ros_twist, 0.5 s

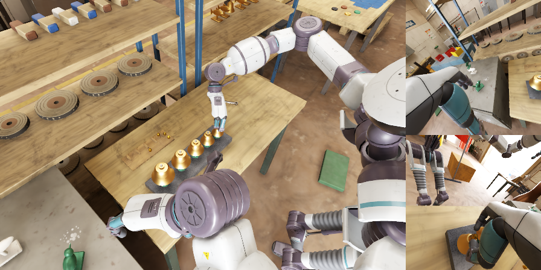R 620 -231 111, 0 1 -100, -40 92 0, 13, tips 24 34 133, 26 83 135, 9 54 86. L 593 398 437, 0 -1 -100, -97 -24 0, 119, tips 21 14 152, 30 -130 154, 6 -130 154. Base. Camera 445 544 992, 20 -61 -77, -94 -34 3

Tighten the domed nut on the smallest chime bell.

right_twist: {linear: {x: -0.002, y: -0.001, z: -0.001}, angular: {x: 0.00, y: -0.01, z: 2.04}}
right_gripper: {position: 0.010}
right_thumb: {thumb_x: -0.001, thumb_y: 0.002, thumb_z: 0.001}
right_index: {index_x: 0.001, index_y: -0.006, index_z: 0.001}
right_middle: {middle_x: 0.000, middle_y: 0.002, middle_z: 0.006}
left_twist: {linear: {x: 0.000, y: 0.000, z: 0.000}, angular: {x: 0.00, y: 0.00, z: 0.00}}
left_gripper: {position: 0.119}
left_thumb: {thumb_x: 0.000, thumb_y: 0.000, thumb_z: 0.000}
left_index: {index_x: 0.000, index_y: 0.000, index_z: 0.000}
left_middle: {middle_x: 0.000, middle_y: 0.000, middle_z: 0.000}
cmd_vel: {linear: {x: 0.000, y: 0.000}, angular: {z: 0.000}}
